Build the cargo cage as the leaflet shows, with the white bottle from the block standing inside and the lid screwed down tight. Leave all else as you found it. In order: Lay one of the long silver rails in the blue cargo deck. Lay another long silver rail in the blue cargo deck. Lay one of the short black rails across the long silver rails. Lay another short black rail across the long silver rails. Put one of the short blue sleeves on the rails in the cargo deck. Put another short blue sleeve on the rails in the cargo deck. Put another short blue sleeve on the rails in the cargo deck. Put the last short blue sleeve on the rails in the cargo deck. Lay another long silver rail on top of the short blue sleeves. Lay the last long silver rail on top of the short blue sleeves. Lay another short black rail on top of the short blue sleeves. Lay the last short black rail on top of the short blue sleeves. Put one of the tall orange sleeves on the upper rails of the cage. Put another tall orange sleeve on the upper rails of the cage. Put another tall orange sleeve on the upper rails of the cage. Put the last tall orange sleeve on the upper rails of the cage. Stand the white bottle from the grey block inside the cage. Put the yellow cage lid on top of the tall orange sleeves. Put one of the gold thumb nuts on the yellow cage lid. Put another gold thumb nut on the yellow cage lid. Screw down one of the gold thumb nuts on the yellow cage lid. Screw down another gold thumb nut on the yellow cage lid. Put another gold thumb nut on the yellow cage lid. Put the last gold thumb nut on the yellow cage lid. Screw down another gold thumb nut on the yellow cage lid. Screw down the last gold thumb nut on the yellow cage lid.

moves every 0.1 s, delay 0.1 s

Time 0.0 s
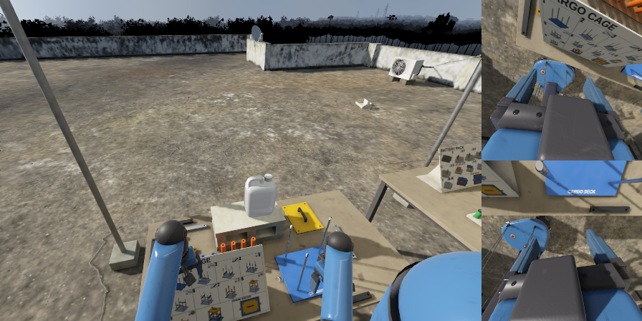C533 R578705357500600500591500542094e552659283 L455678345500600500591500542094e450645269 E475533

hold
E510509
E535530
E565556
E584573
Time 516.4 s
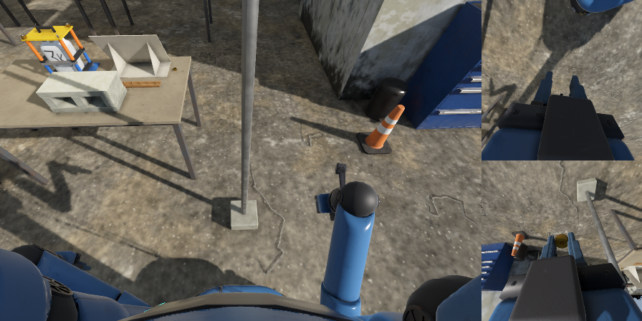C555 R567661322506593535400508496026e554654238 L380689275497600501505501400036e451654243 E500554

B500498501
B500494505
B500490509
B501485512
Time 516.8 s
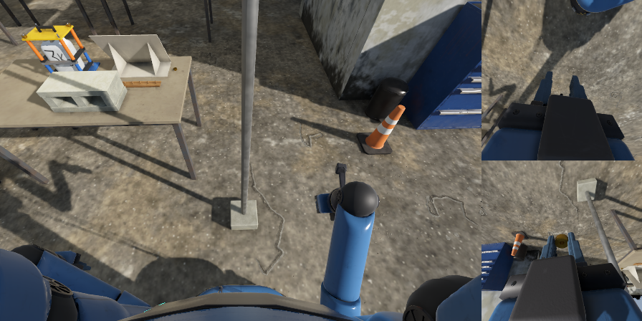C555 R567661322506593535400508496026e555654238 L380689275497600501505501400036e452654243 E500554

B501480515
B501475519
B501470523
B501466527
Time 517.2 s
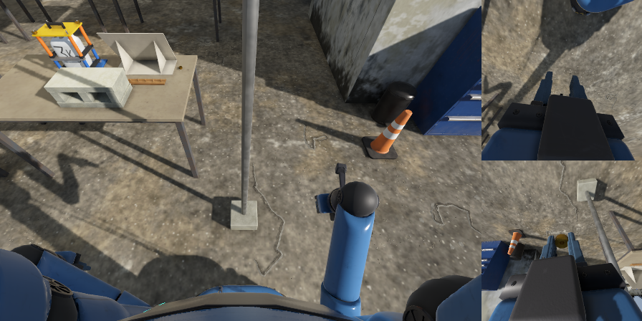C555 R567661322506593535400508496026e555654238 L380689275497600501505501400036e451654243 E500554

B502463530
B502459533
B502455535
B503452538
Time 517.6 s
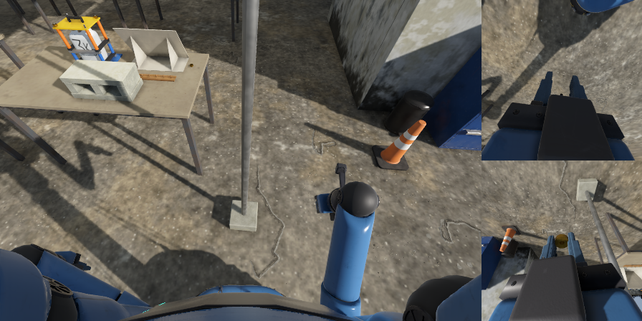C555 R567661323506593536400508496026e557654239 L380689275497600501505501400036e453654243 E500554

B503449541
B503446543
B503443545
B504441546
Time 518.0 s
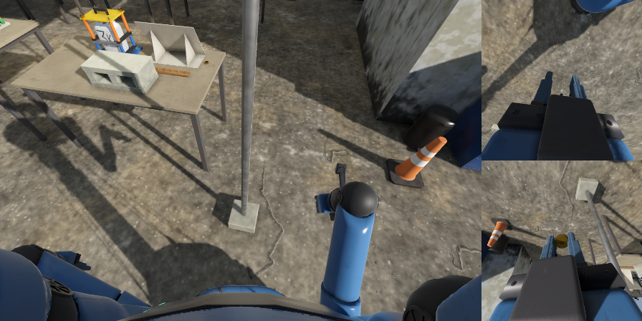C555 R567661322506593535400508496026e554654238 L380689275497600501505501400036e451654243 E500554

B504440548
B504438549
B504437550
B505436551
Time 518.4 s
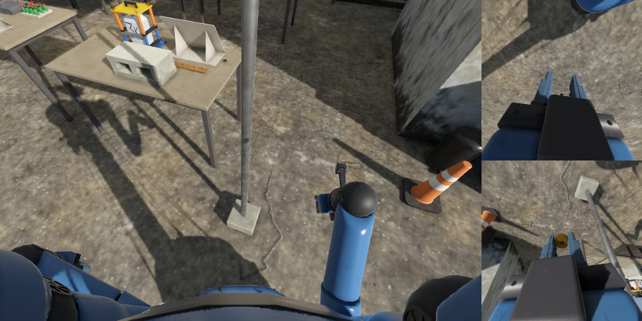C555 R567661323506593536400508496026e554654238 L380689275497600501505501400036e451654243 E500554

B505435552
B504435552
B504436551
B504436551
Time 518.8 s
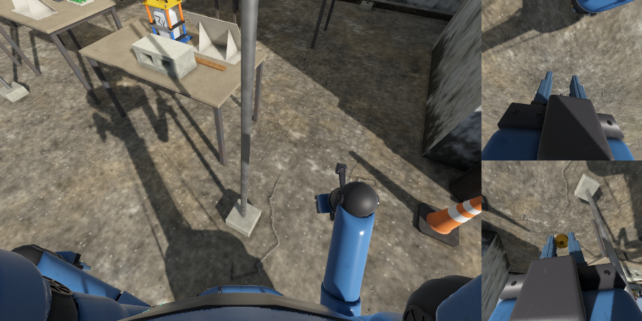C555 R567661322506593536400508496026e554654238 L380689275497600501505501400036e451654243 E500554

B504437550
B504438549
B504440548
B504442546
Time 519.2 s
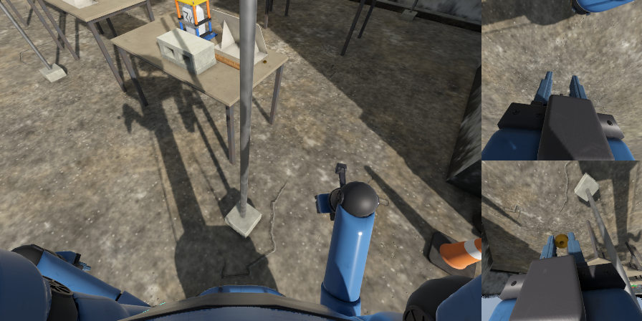C555 R567661323506593536400508496026e554654238 L380689275497600501505501400036e451654244 E500554

B504444544
B503447542
B502450540
B502453538
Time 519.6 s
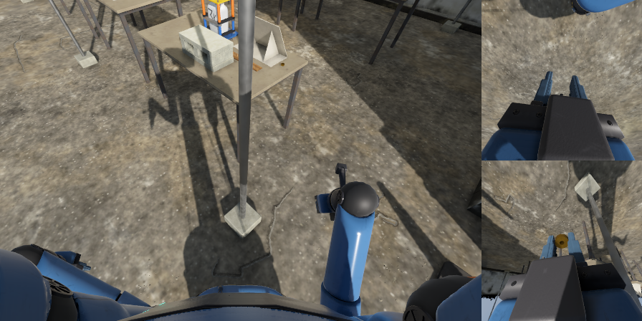C555 R567661322506593535400508496026e554654238 L380689275497600501505501400036e451654243 E500554

B503457535
B502460531
B501464528
B501468525
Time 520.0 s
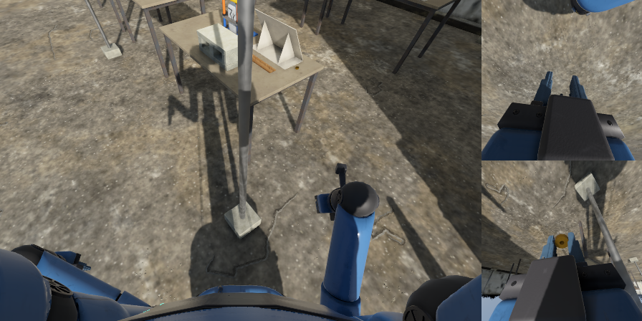C555 R567661323506593536400508496026e554654238 L380689275497600501505501400036e451654243 E500554

B502473522
B501477519
B500481515
B500486511
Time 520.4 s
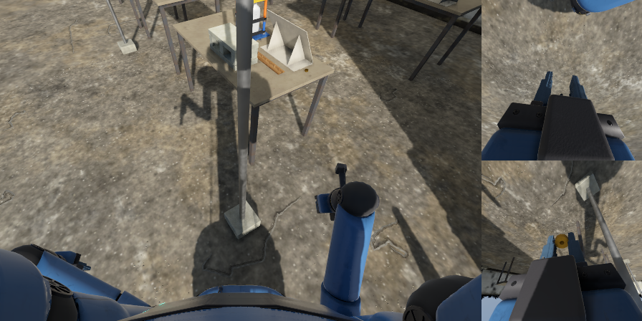C555 R567661323506593536400507496026e555654239 L379689275497600501505501400036e451654243 E500554

B501491507
hold
B500497502
B500495504
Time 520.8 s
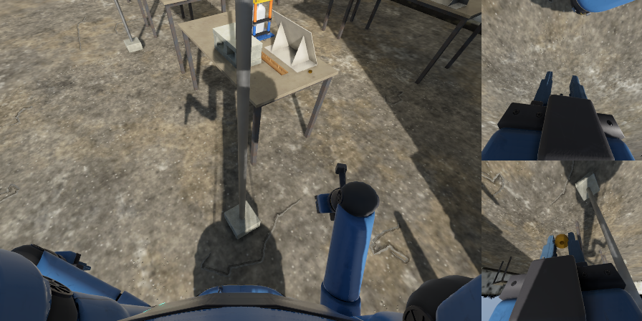C555 R567661322506593536400507496026e554654238 L379689275497600501505501400036e450654243 E500554

B500490508
B500485512
B500480515
B501476519
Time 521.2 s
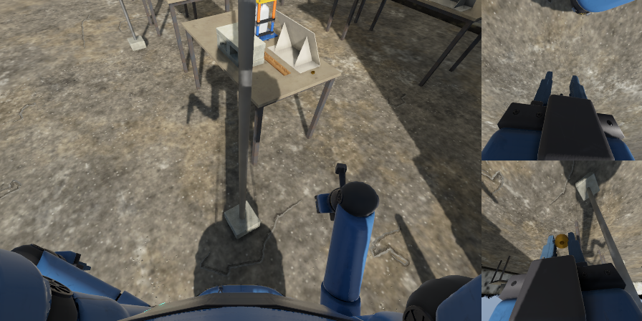C555 R567661322506593535400508496026e555654238 L380689275498600501505501400036e452654243 E500554

B501471523
B502467526
B502463529
B502459532
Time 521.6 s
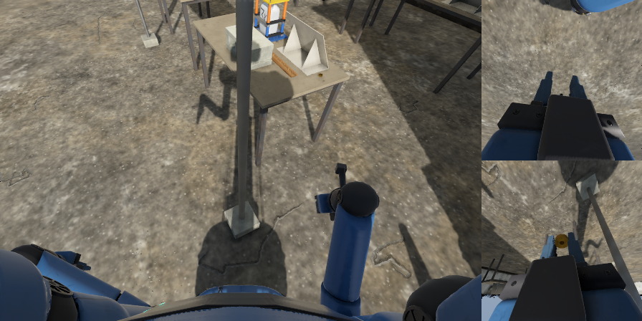C555 R567661322506593536400508496026e555654238 L380689275497600501505501400036e451654243 E500554

B502455535
B503452538
B503449541
B503446543
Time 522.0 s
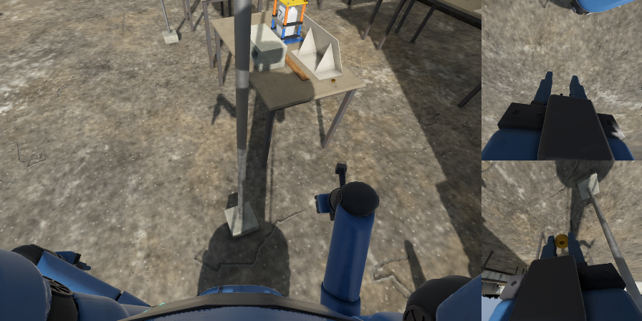C555 R567661323506593536400508496026e554654238 L380689275497600501505501400036e451654244 E500554

B503444545
B504442546
B504440548
B504438549
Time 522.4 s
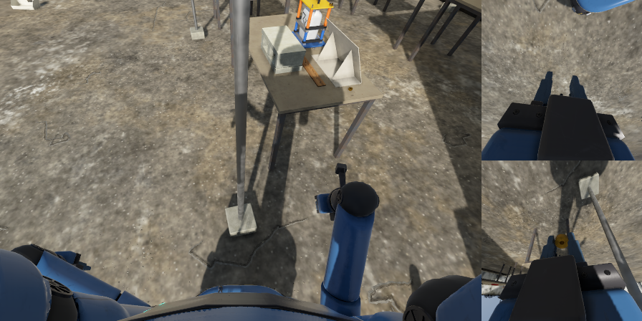C555 R567661323506593536400508496026e554654238 L380689275497600501505501400036e451654244 E500554

B504436550
B505436551
B505436552
B504435551
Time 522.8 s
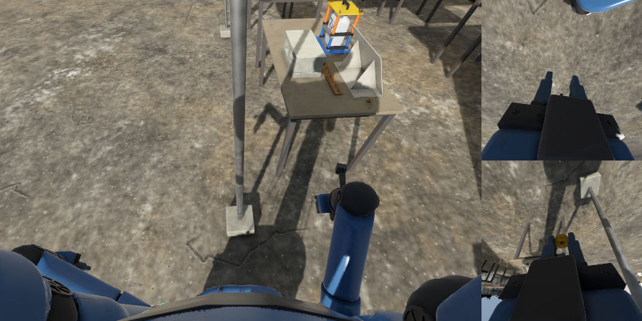C555 R567661323506593536400508496026e554654239 L380689275497600501505501400036e451654244 E500554

B504435551
B504436551
B504437550
B504438549
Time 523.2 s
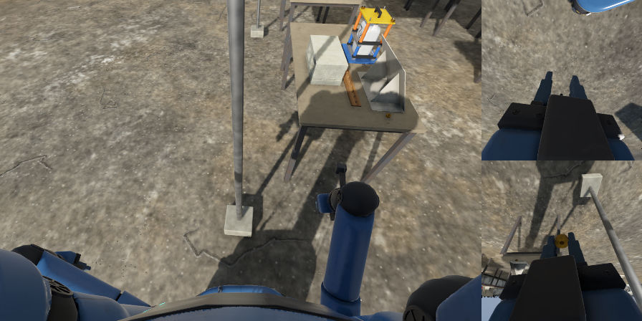C555 R567661323506593536400508496026e554654238 L380689275497600501505501400036e451654244 E500554

B504441548
B504443546
B504444544
B503446542
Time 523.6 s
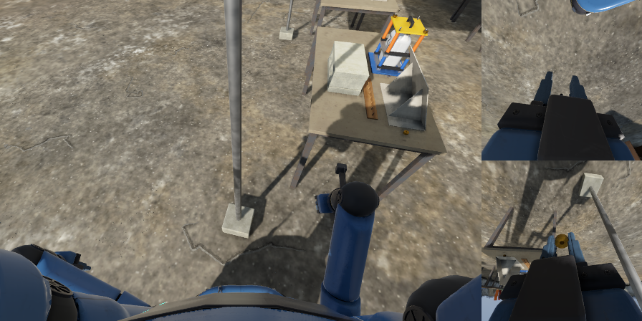C555 R567661323506593536400508496026e554654238 L380689275497600501505501400036e451654243 E500554

B502450540
B502454537
B503457534
B502460532
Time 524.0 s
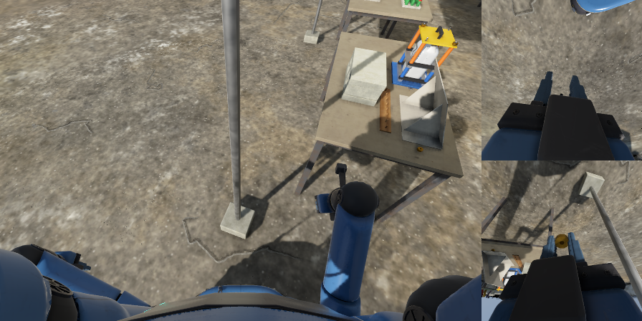C555 R567661323506593536400507496026e553654238 L379689275497600501505501400036e450654244 E500554

B502464529
B501469525
B501473521
B501477518
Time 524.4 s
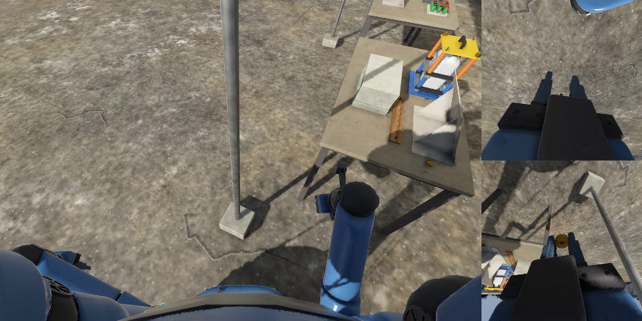C555 R567661322506593535400508496026e554654238 L379689275497600501505501400036e450654243 E500554

B501482515
B500487511
B500491506
B500496503
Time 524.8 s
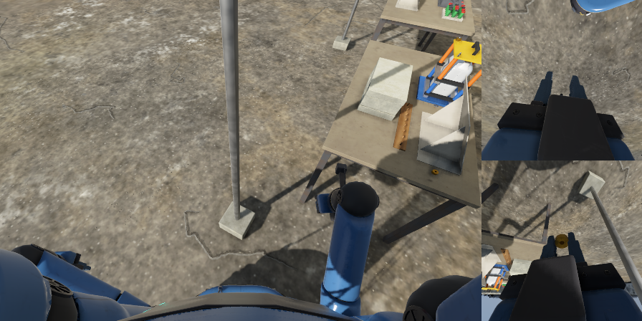C555 R567661322506593535400507496026e554654238 L379689275497600501505501400036e450654243 E500554

hold
hold
hold
hold
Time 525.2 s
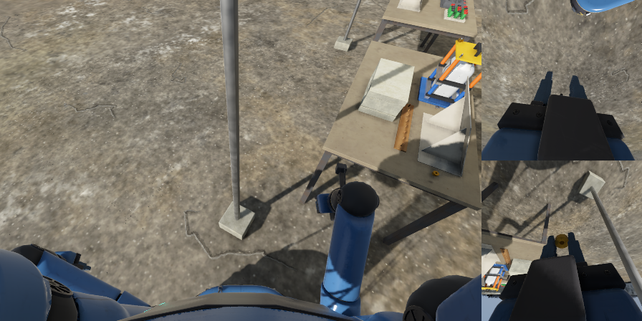C555 R567661322506593536400508496026e554654238 L380689275497600501505501400036e451654243 E500554

hold
hold
hold
B500497501
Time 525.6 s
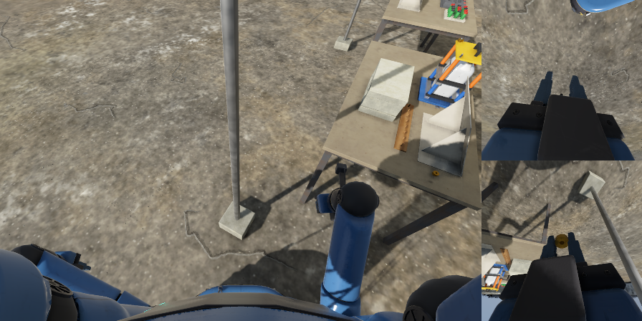C555 R567661322506593535400508496026e554654238 L380689275497600501505501400036e451654243 E500554

B499494502
B499492502
B499490502
B499487503
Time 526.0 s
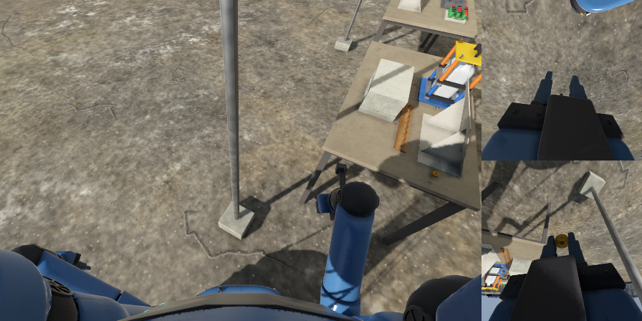C555 R567661322506593535400508496026e555654238 L380689275497600501505501400036e451654243 E500554

B498485504
B498483504
B498481504
B498478505
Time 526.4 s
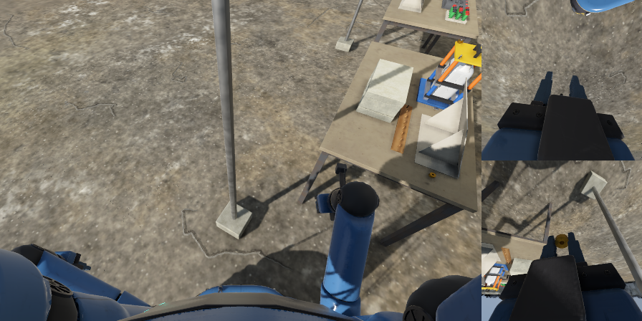C555 R567661322506593535400508496026e554654238 L380689275497600501505501400036e451654243 E500554

B497476506
B497474506
B497472507
B497469507
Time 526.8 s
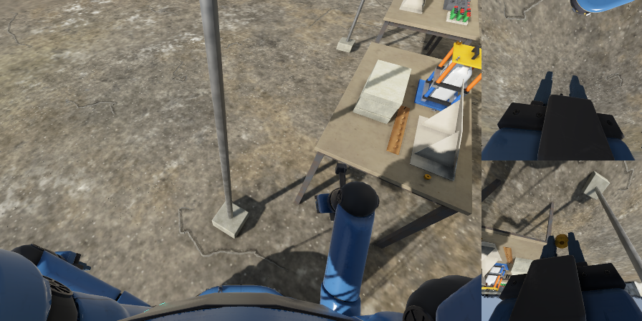C555 R567661322506593535400508496026e554654238 L380689275497600501505501400036e451654243 E500554

B496467508
B496465508
B496463509
B496462509
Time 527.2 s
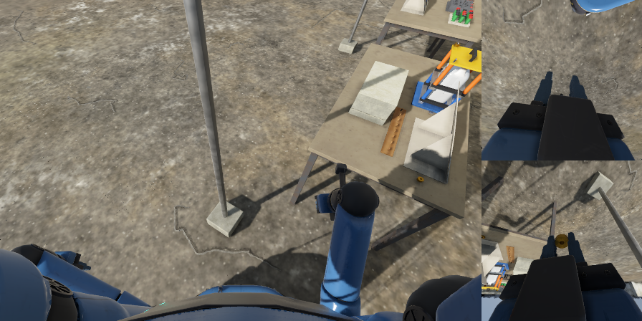C555 R567661322506593535400508496026e554654238 L380689275497600501505501400036e451654243 E500554

B496460510
B495458510
B495456510
B495454511
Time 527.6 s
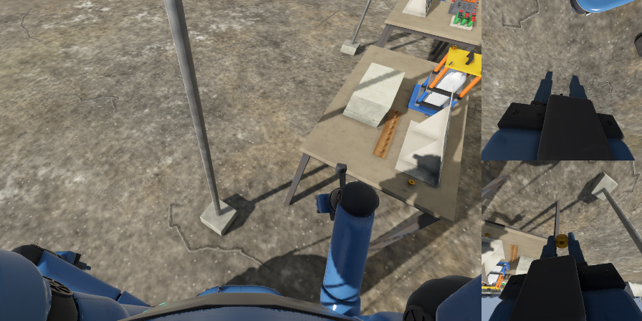C555 R567661322506593535400508496026e555654238 L380689275497600501505501400036e451654243 E500554

B495452511
B495451512
B495450512
B495448512
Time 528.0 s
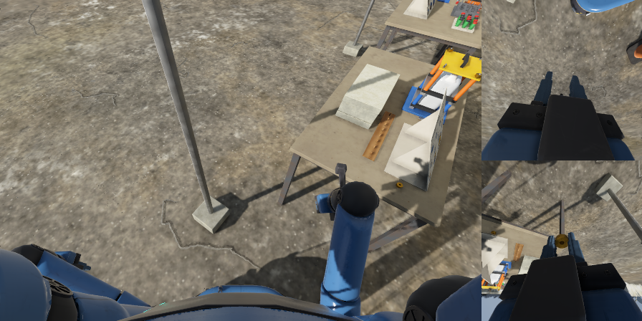C555 R567661323506593536400508496026e554654238 L380689275497600501505501400036e451654243 E500554

B494447512
B494446513
B494445514
B495443514
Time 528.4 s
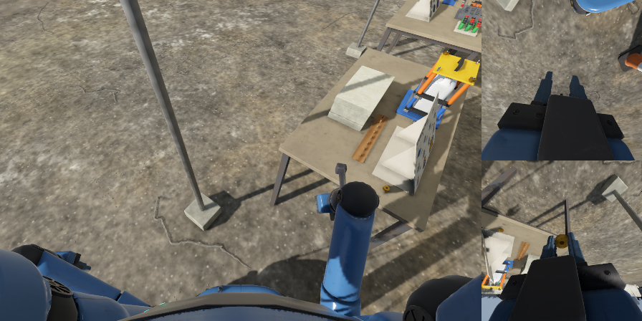C555 R567661322506593535400508496026e554654238 L380689275497600501505501400036e451654243 E500554

B494442513
B494442514
B494441514
B494440514
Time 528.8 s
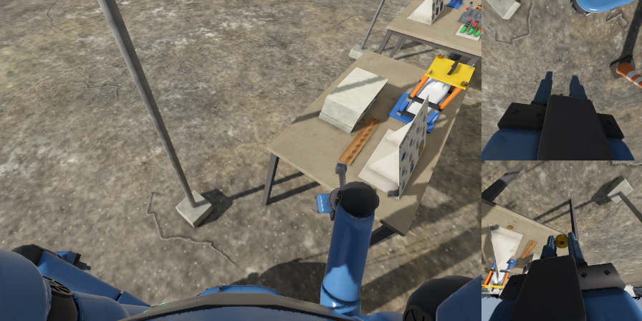C555 R567661322506593535400508496026e554654238 L380689275497600501505501400036e451654243 E500554

B494439514
B494439515
B493438515
B493438515
